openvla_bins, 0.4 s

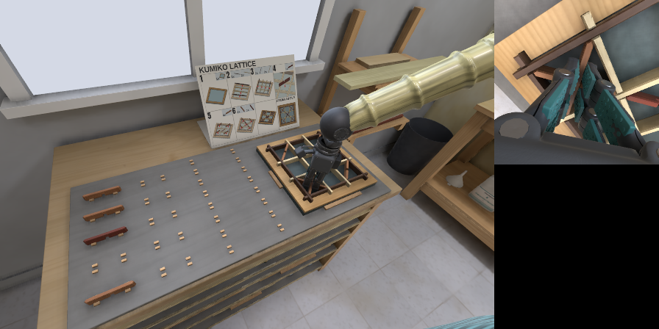R 212 56 755, -8 69 72, 32 -66 68, 7. Base. Camera 621, 8 -69 -72

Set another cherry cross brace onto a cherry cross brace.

128 128 128 128 128 128 42 128 128 128
